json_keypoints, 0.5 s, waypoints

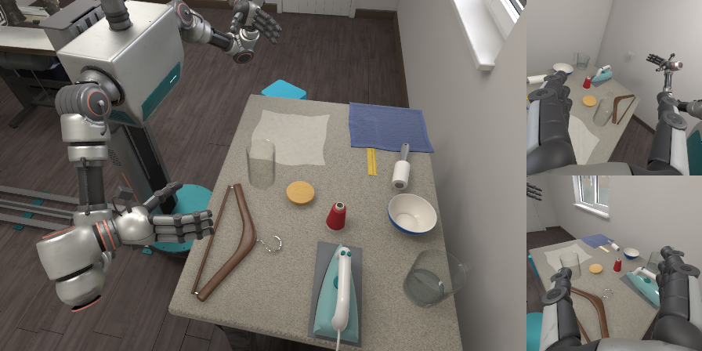R 469 -460 389, 63 76 -17, 78 -60 19, 126, tips 0 -75 145, 23 74 147, 0 74 147, -23 74 147. L 408 181 445, 55 -82 -15, -76 -57 30, 126, tips 0 76 145, 23 -74 147, 0 -74 147, -23 -74 147. Camera 747 -787 944, -21 61 -76, 96 30 -3
{"right": {"points": [393.7, -551.2, 409.2, 412.3, -416.3, 375.0, 525.8, -503.8, 403.3], "thumb": [0.0, -75.3, 145.1], "index": [23.0, 73.6, 146.8], "middle": [0.0, 73.6, 146.8], "ring": [-23.0, 73.6, 146.8]}, "left": {"points": [341.3, 278.9, 462.5, 351.8, 138.8, 466.6, 463.6, 222.2, 422.8], "thumb": [0.0, 75.8, 144.9], "index": [23.0, -74.1, 146.5], "middle": [0.0, -74.1, 146.5], "ring": [-23.0, -74.1, 146.5]}}

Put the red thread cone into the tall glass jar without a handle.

{"right": {"points": [261.7, -619.0, 409.5, 306.4, -490.3, 375.3, 400.5, -598.4, 403.7]}, "left": {"points": [373.1, 205.2, 463.1, 356.0, 65.8, 467.2, 482.0, 125.7, 423.6]}}
